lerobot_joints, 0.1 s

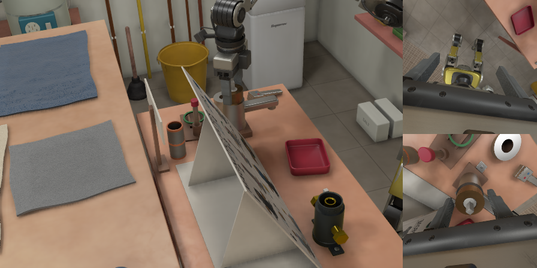R joints -27 118 16 94 115 -76 80, 411 -444 119, 0 0 -100, -93 -36 0, 66. L joints 148 17 -97 94 -34 98 -103, 278 17 364, 0 0 -100, 0 -100 0, 110. Torso joints 378. Base. Camera 1273 350 855, -55 -59 -59, -69 72 -8
{"right_j1.pos": -26.8, "right_j2.pos": 118.1, "right_j3.pos": 15.8, "right_j4.pos": 94.3, "right_j5.pos": 114.6, "right_j6.pos": -75.5, "right_j7.pos": 80.3, "right_grip.pos": 60, "left_j1.pos": 148.4, "left_j2.pos": 17.0, "left_j3.pos": -96.9, "left_j4.pos": 93.7, "left_j5.pos": -33.7, "left_j6.pos": 97.6, "left_j7.pos": -103.0, "left_grip.pos": 100, "t1.pos": 378.1, "forward.pos": 0.0, "left.pos": 0.0, "turn_left.pos": 0.0}

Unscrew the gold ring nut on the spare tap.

{"right_j1.pos": -25.8, "right_j2.pos": 120.1, "right_j3.pos": 12.9, "right_j4.pos": 94.3, "right_j5.pos": 116.7, "right_j6.pos": -73.7, "right_j7.pos": 103.6, "right_grip.pos": 60, "left_j1.pos": 148.5, "left_j2.pos": 17.0, "left_j3.pos": -96.9, "left_j4.pos": 93.7, "left_j5.pos": -33.7, "left_j6.pos": 97.6, "left_j7.pos": -103.0, "left_grip.pos": 100, "t1.pos": 378.1, "forward.pos": 0.0, "left.pos": 0.0, "turn_left.pos": 0.0}
